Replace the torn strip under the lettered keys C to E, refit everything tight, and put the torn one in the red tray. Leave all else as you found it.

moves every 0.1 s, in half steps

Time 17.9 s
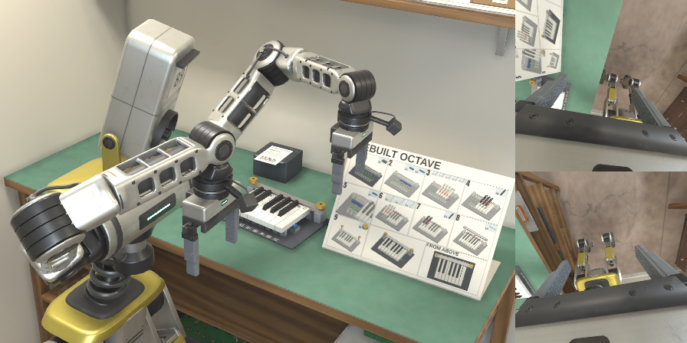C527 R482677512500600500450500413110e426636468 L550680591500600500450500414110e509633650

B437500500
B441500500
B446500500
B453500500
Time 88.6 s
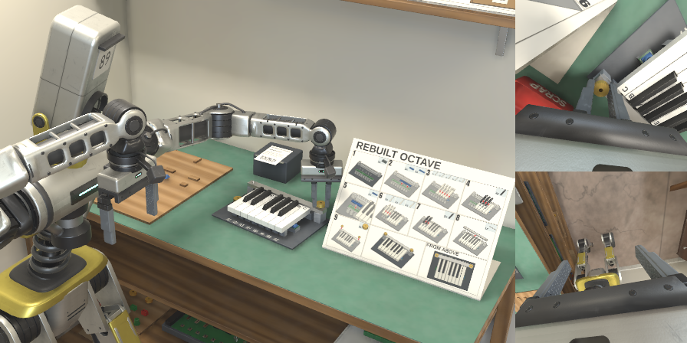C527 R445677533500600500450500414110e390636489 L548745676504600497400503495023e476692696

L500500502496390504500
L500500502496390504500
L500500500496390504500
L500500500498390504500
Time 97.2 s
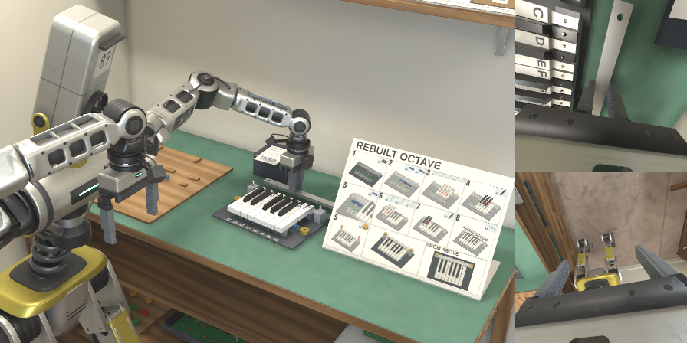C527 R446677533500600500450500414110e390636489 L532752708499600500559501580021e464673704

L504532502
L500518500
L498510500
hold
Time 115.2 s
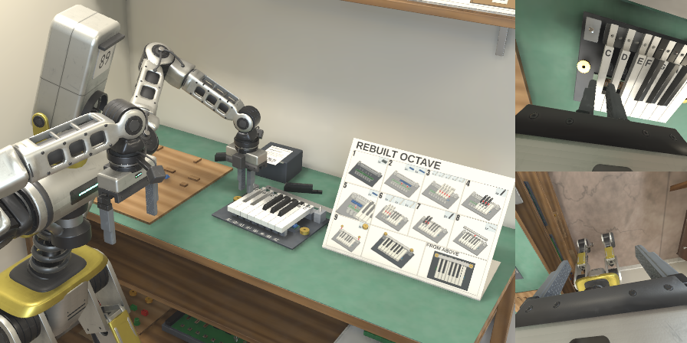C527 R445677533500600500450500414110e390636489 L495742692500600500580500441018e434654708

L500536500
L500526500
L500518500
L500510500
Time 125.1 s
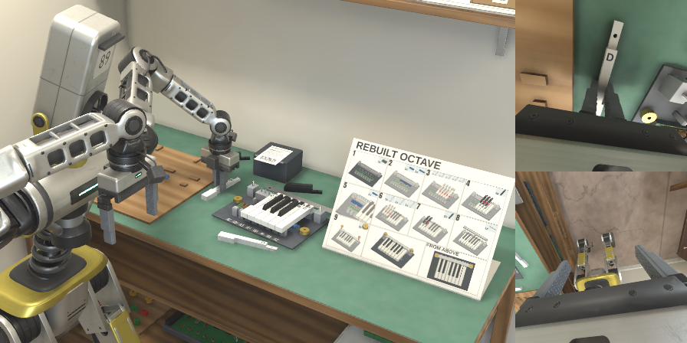C527 R445677533500600500450500414110e390636489 L475758720499600500580501441021e420658709

hold
hold
L500494500
L500482500
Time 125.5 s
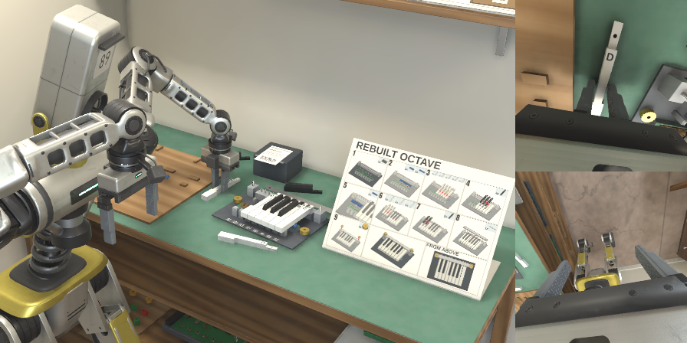C527 R445677533500600500450500414110e390636489 L475757720499600500580501441022e420658709

L502468494500506500500
L507456484500516500500
L518454465500536500500
L527464439500560500500
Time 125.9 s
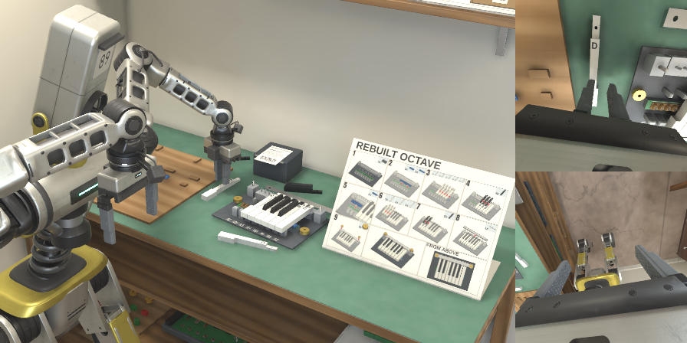C527 R445677533500600500450500414110e390636489 L478748714500600501567501425022e418654707

L536476422498580500500
L540482414498590500500
L540482412500592500500
L540484410500592500500e540520510
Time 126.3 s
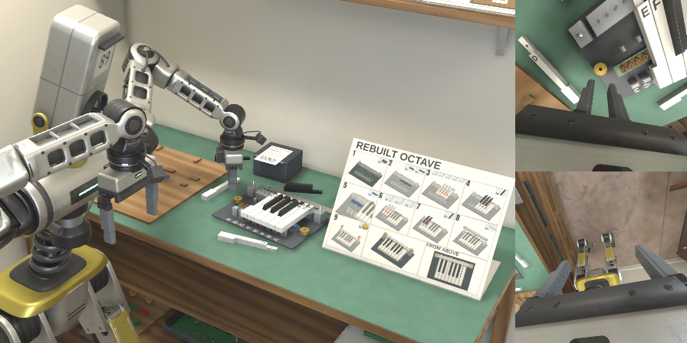C527 R445677533500600500450500414110e390636489 L486743695500600501505501400022e423655708

L540484410500590500500e550526510
L540484414500588500500e554526511
L531486429498574500500
L522492451498550500500
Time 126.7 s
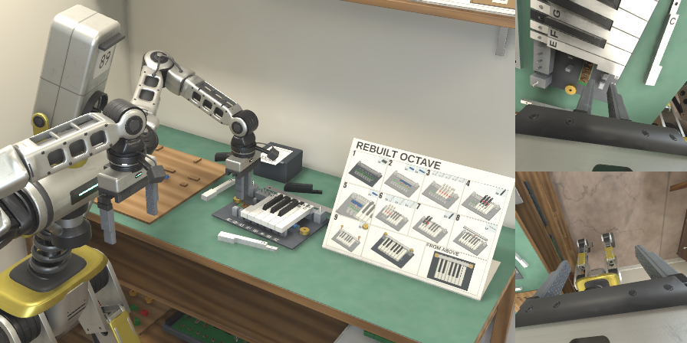C527 R446677533500600500450500414110e390636489 L494740678500600500447500415022e433660710

L513496473500528500500
L505498488
L502500498500502500500
hold
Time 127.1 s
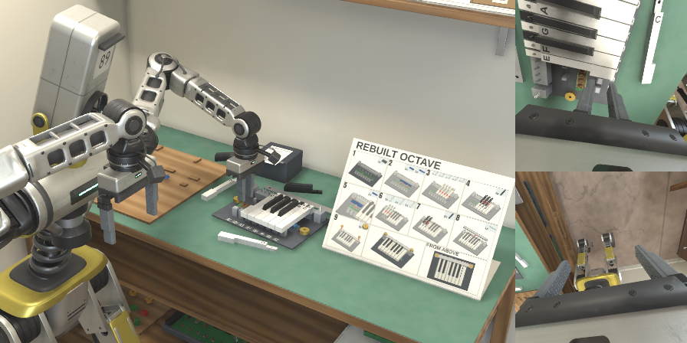C527 R445677533500600500450500414110e390636489 L495740676500600501440500420022e436661710

hold
L500500500498500500532
hold
L500508500
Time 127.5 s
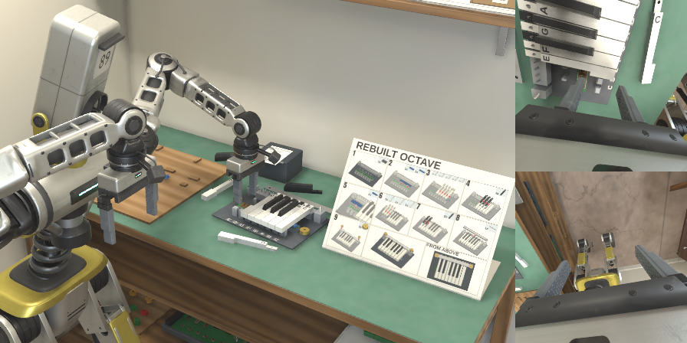C527 R445677533500600500450500414110e390636489 L495740676500600500440500420054e436661710

L500520502
L500532502
L500538502500498500500
L500536500
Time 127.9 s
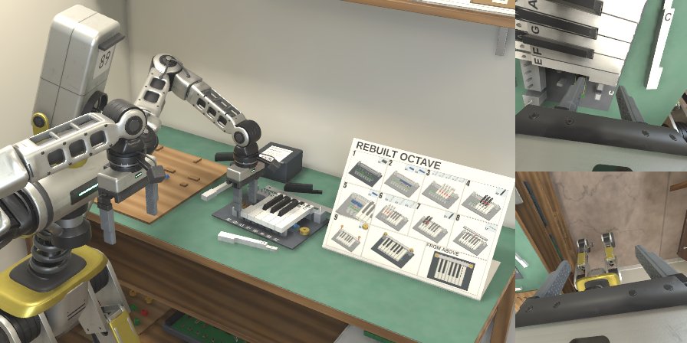C527 R445677533500600500450500414110e390636489 L495747676500600500441500420054e439662710

L500528500
L500518500
L500510500
hold
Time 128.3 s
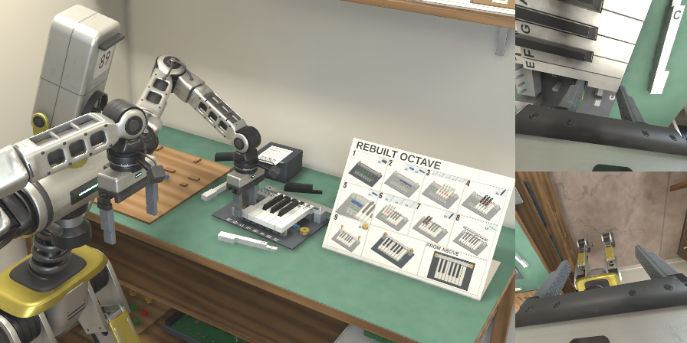C527 R445677533500600500450500414110e390636489 L495751676500600500441500420054e441663710

hold
hold
L500500500500500500460
L500500500500500500460
L500500502500500500460
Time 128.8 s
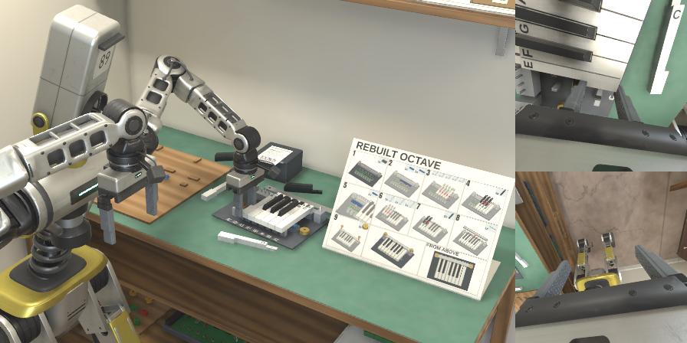C527 R445677533500600500450500414110e390636489 L495751676500600500440500420046e441663710

L500500500500500500490
L500500500500500500490
L500500500500500500490
L500494500
L500482500
L498468504
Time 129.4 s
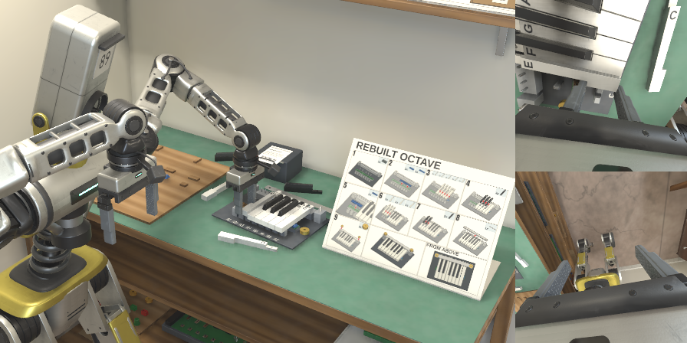C527 R445677533500600500450500414110e390636489 L495748676500600499441499420046e440663710

L496456510
L481460523
L464474544e438482497
L447492568e420482494
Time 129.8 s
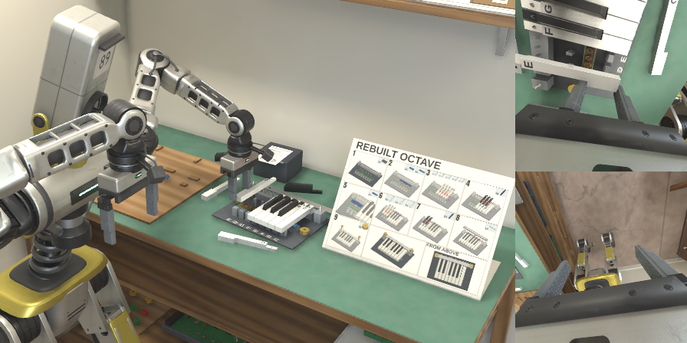C527 R446677533500600500450500414110e390636489 L489741684500600499440500420046e430659710

L434506585e414482488
L434518585e425488486
L442528573e444498489
L457540552
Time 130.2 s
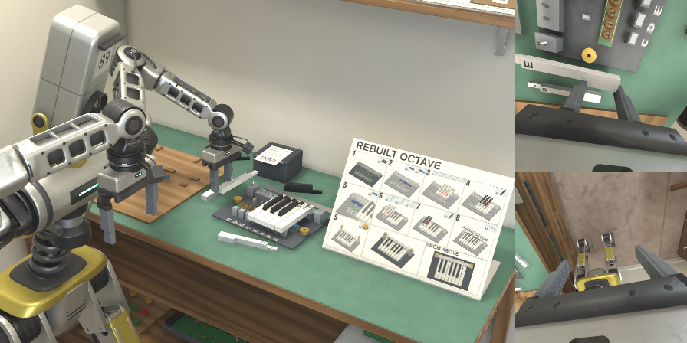C527 R445677533500600500450500414110e390636489 L476746701500600499441499420046e414657707

L477552529
L491554512
L498546504
L500532500
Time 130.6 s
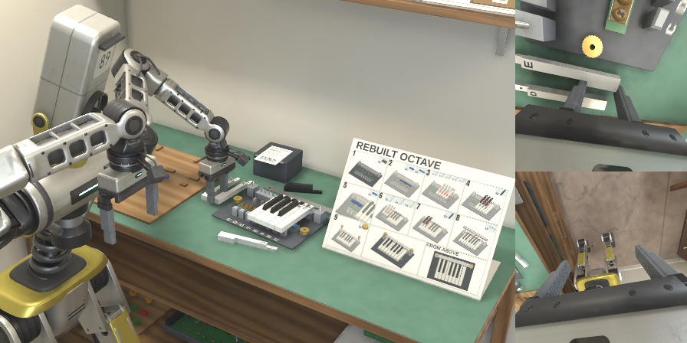C527 R446677533500600500450500414110e390636489 L474757703500600499441499420046e416659708

L500518498
L500508500
hold
hold
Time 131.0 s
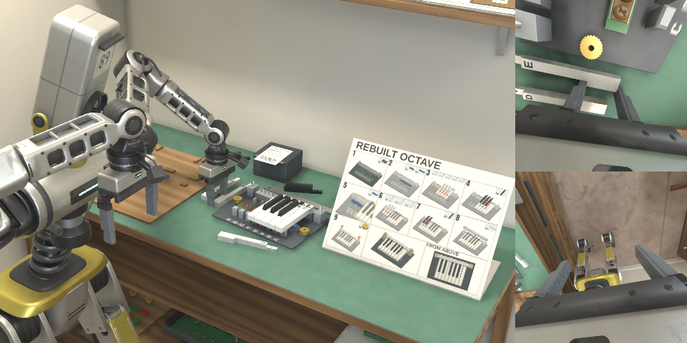C527 R445677533500600500450500414110e390636489 L474758703500600499441499420046e417660709

L500500500500500500510
hold
hold
hold
L500494500
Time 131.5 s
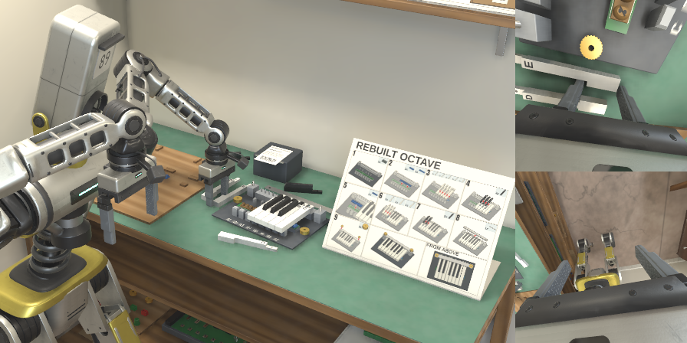C527 R445677533500600500450500414110e390636489 L474758703500600499441499420056e417660709

L500484500
L506468496
L517454489
L535450474e510496500
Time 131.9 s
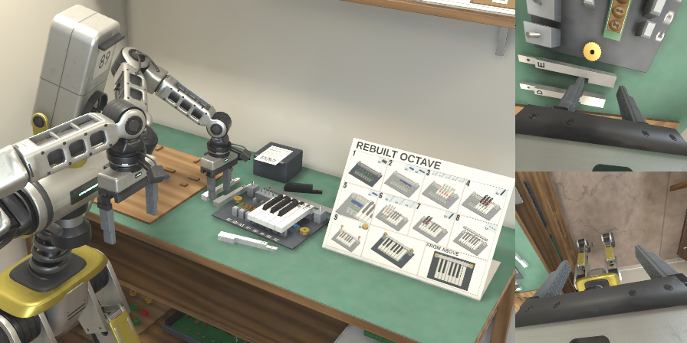C527 R445677533500600500450500414110e390636489 L476752702500600500441500420056e415658708

L562456457e540506508
L581464446e568512511
L587472440e580518512
L575478447e574522507
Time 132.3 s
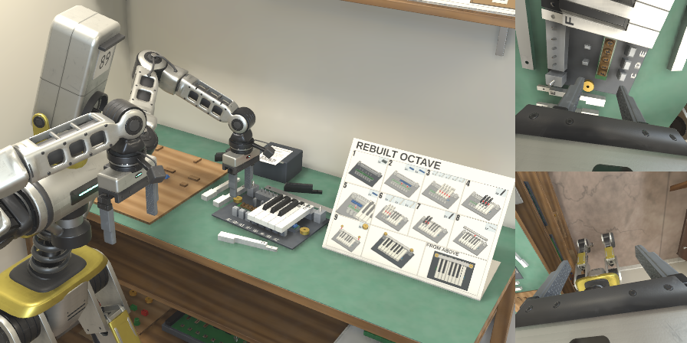C527 R446677533500600500450500414110e390636489 L492743691500600500441499420056e428660710

L552484462
L529490479
L512496493
hold
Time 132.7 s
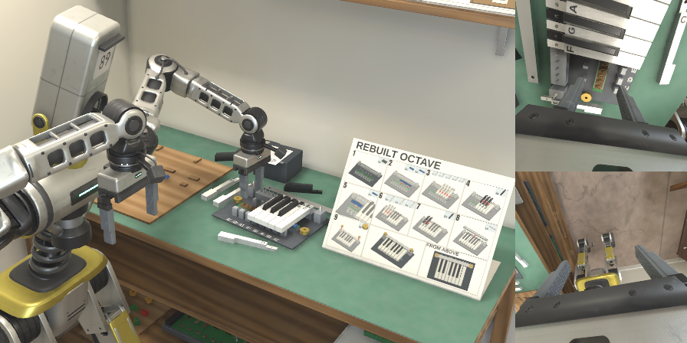C527 R445677533500600500450500414110e390636489 L499741686500600500441499420056e436663710

hold
L500502500500500500470
hold
L498510500
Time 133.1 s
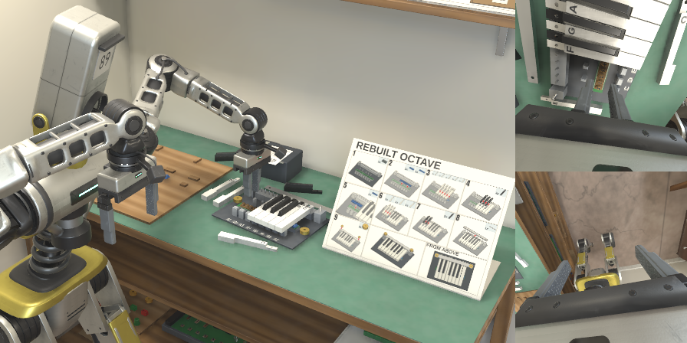C527 R445677533500600500450500414110e390636489 L499741686500600500441499420026e436663710

L498522500
L500536500
L500544500
L500540500
